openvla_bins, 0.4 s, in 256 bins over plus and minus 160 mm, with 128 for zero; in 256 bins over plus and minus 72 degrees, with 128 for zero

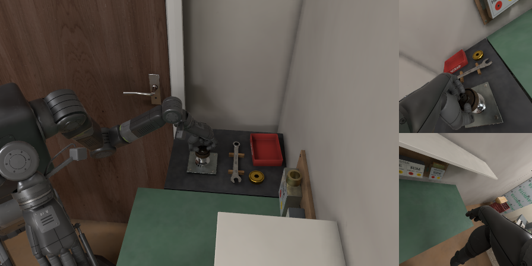R -255 244 740, -1 74 68, 57 56 -60, 96, tips 15 -12 123, 21 106 124, 4 106 125, -13 107 122, -28 104 102. L 12 66 1386, -1 74 68, -99 9 -11, 14, tips 17 -26 106, 17 -68 107, 7 -43 71, -10 -41 62, -22 -40 55. Base. Camera 1059, 0 -74 -68

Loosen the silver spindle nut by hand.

128 128 128 128 128 128 255 128 128 128 128 128 128 128 128 128 128 128 128 128 128 128 129 129 127 128 189 185 38 128 128 128 128 128 128 128 128 128 128 128 130 129 128 130 128 128 128
